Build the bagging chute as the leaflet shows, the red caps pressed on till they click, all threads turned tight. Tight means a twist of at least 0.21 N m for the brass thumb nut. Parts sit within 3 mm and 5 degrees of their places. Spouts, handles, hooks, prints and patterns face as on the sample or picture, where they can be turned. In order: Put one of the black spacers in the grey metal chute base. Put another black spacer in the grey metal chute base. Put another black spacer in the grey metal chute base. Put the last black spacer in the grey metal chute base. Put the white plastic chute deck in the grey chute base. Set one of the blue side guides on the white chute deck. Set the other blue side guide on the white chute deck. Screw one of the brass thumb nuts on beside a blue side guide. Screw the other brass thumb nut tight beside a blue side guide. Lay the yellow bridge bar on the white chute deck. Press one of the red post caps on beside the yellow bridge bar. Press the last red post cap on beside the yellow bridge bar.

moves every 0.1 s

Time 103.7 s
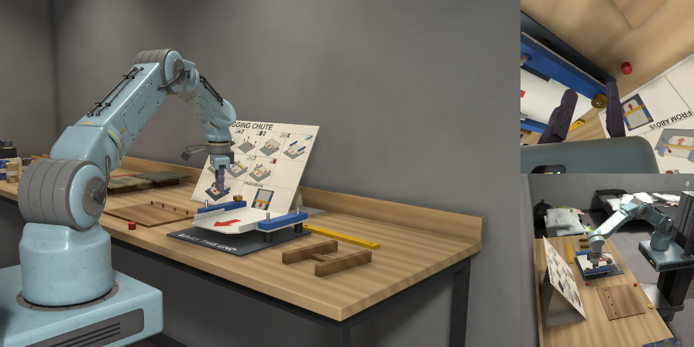C509 R469571626500600500471500596040e445493554

R448500500499460500500
R451501500499460500500
R454501500500461500500
R455503499500461500500
R454503499500460500500
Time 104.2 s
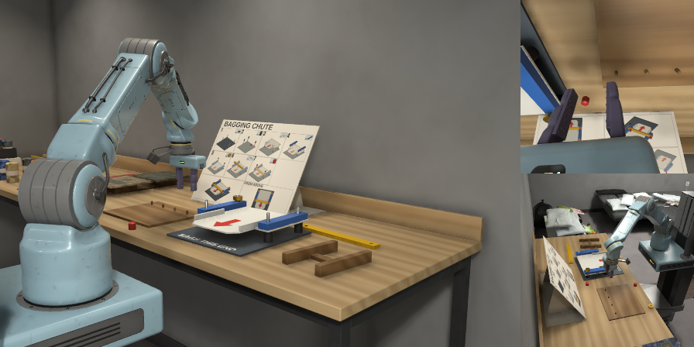C509 R443572626500600500413500550040e436487553

R454504500500460500500
R456505500499461501500
R456506500499460501500
R455506500500460500500
R455506500501461500500
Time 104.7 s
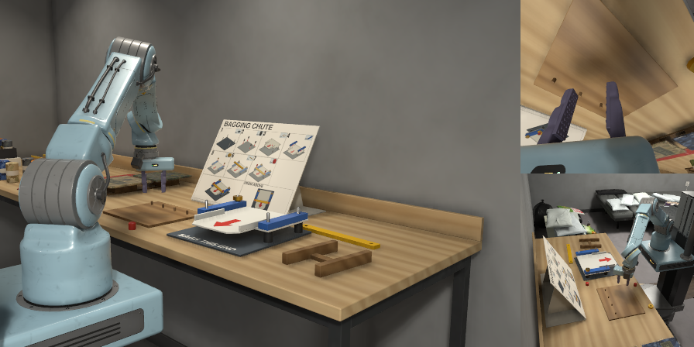C509 R421574626500600499401500484040e429487554

R455507500500461500500
R454508500500461500500
R452510500500461500500
R452511499500461500500
R453514499500462500500
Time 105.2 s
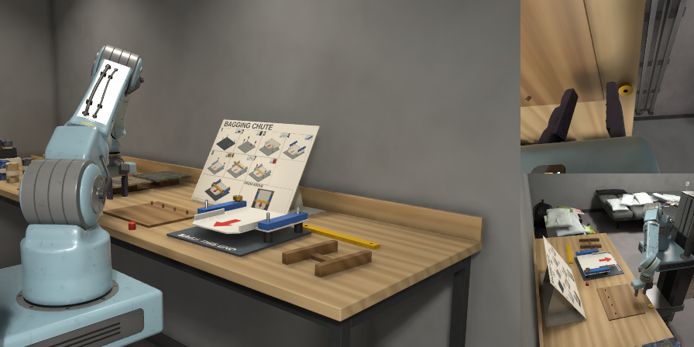C509 R393580625501600500444500417040e420492558

R454516500500465501500
R466517500500474501500
R479515500500482500500
R492509500501492500500
hold
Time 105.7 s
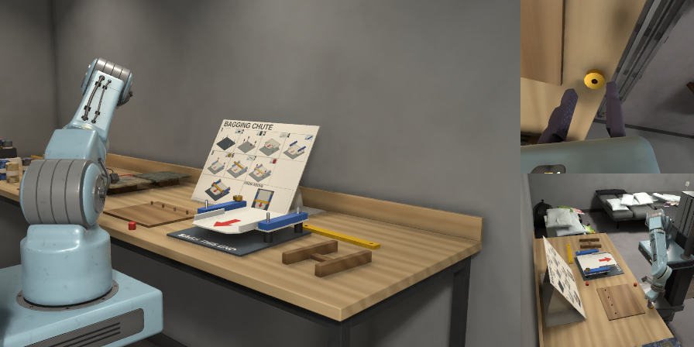C509 R380587625500600500477501403040e414499561

R500500500500500500500
hold
hold
R501507500500501501500
R502513501
